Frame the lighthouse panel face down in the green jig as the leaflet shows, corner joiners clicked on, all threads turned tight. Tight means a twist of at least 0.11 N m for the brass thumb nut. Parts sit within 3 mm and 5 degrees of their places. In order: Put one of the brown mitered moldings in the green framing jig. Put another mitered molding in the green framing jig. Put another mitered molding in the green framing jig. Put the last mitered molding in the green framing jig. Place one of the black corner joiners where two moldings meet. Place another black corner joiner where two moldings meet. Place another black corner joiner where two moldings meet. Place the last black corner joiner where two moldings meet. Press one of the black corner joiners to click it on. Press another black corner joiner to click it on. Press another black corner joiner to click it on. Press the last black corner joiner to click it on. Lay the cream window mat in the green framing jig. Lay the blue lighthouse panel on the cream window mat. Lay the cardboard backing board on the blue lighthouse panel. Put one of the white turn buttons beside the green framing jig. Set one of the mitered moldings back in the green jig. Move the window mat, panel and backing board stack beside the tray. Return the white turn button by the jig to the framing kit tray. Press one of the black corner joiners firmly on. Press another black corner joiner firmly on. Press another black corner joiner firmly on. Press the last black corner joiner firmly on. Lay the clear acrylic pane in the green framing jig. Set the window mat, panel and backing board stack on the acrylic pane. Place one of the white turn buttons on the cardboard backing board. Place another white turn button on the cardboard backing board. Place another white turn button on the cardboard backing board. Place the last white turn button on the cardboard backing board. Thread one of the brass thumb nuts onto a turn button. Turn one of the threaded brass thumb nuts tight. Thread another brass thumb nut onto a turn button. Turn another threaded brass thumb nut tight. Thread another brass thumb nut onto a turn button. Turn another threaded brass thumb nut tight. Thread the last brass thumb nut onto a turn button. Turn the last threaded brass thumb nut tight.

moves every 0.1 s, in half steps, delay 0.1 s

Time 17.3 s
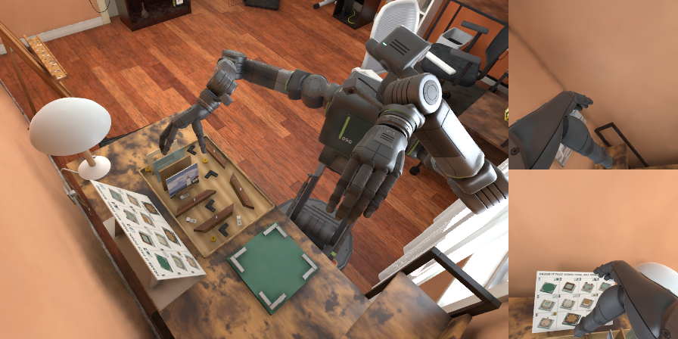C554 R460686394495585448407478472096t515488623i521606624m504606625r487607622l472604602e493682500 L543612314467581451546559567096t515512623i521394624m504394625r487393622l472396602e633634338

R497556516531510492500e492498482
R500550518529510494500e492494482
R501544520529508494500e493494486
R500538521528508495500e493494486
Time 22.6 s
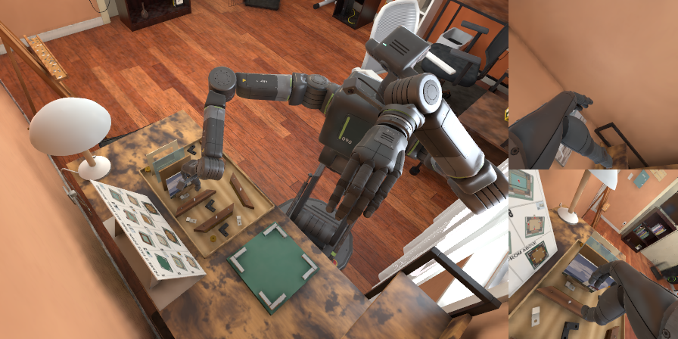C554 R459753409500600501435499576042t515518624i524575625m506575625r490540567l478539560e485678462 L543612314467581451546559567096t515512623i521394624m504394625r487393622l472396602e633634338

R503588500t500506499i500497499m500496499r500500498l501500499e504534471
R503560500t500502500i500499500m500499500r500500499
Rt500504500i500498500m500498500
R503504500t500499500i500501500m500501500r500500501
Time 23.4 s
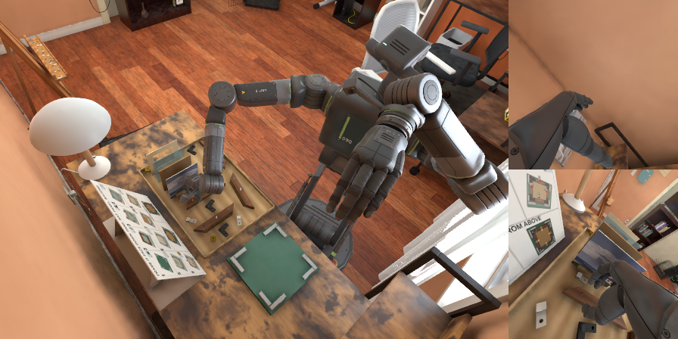C554 R459773409500600500435500576038t515520624i524573625m506573625r490540566l479539559e486685456 L543612314467581451546559567096t515512623i521394624m504394625r487393622l472396602e633634338

R540496540
R550496549
R547494546
R530496529
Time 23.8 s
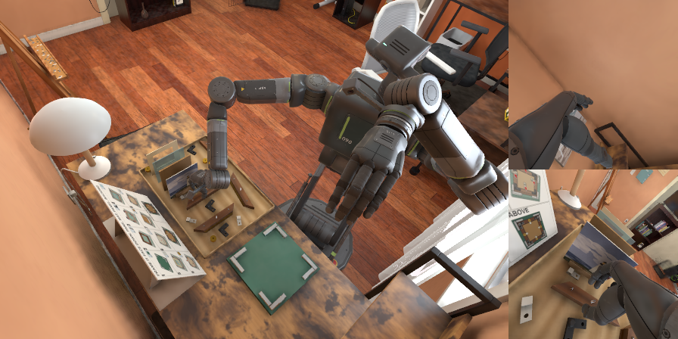C554 R467772416499600500435500576038t515520624i524573625m506573625r490540566l479539559e485685465 L543612314467581452546559567096t515512623i521394624m504394625r487393622l472396602e633634338

hold
hold
hold
hold
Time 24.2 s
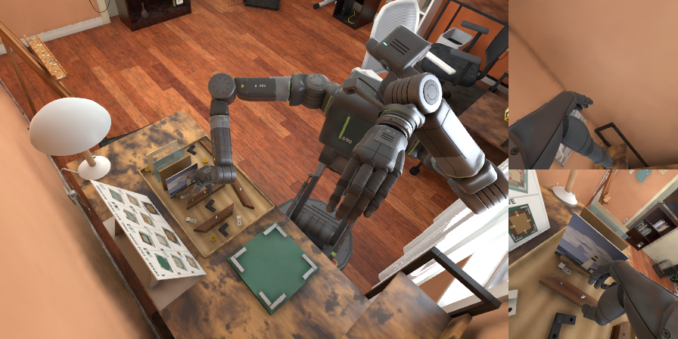C554 R469772418499600500435500576038t515520624i524573625m506573625r490540566l479539559e485685466 L543612314467581452546559567096t515512623i521394624m504394625r487393622l472396602e633634338

R502516501
R500534500e500510484
R500542500e501516480
R501536498500500500500e502514483
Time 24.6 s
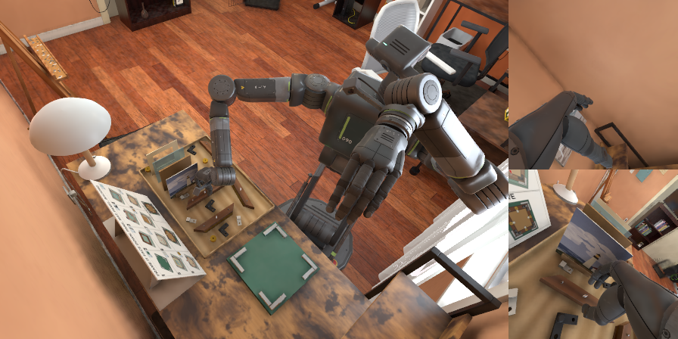C554 R469776418500600500435500576038t515520624i524573625m506573625r490540566l479539559e485686465 L543612314467581451546559567096t515512623i521394624m504394625r487393622l472396602e633634338

R503528500
R503518500
R502508501
R502500501
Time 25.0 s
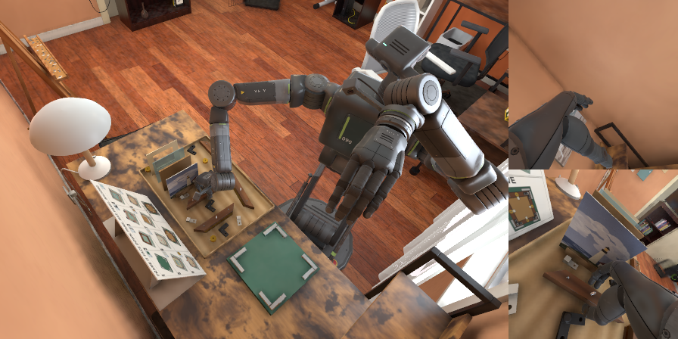C554 R469783418500600500435500576038t515520624i524573625m506573625r490540566l479539559e486689462 L543612314467581452546559567096t515512623i521394624m504394625r487393622l472396602e633634338

hold
Rt500502500i500498500m500498500
Rt500504500i500496500m500495500
Rt500504500i500496500
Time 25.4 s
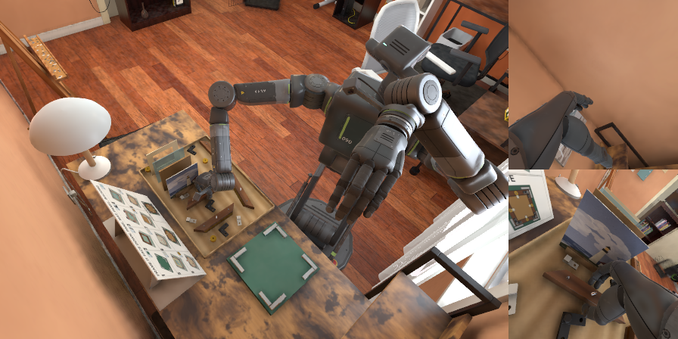C554 R469783418500600500435500576034t515522624i524571625m506571625r490540566l479539559e486689462 L543612314467581451546559567096t515512623i521394624m504394625r487393622l472396602e633634338

Rt500504500i500496500m500495500
Rt500503500i500496500m501500500
Rt500503500i500496500m500501500
Rt500498500i500496500
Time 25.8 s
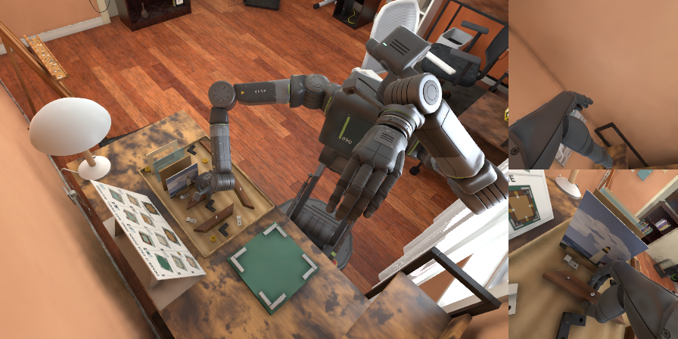C554 R469783418500600500435500576027t515525624i524566625m506569625r490540566l479539559e486689462 L543612314467581451546559567096t515512623i521394624m504394625r487393622l472396602e633634338

Rt500501500i499500500m500499500
Rt500506499i499498499m500496499r500500499
Rt500511498i499497499m500495499r500500497l500500497
Rt501511498i500495499m500495499
Rt501510498i500493499m500495499r500500497
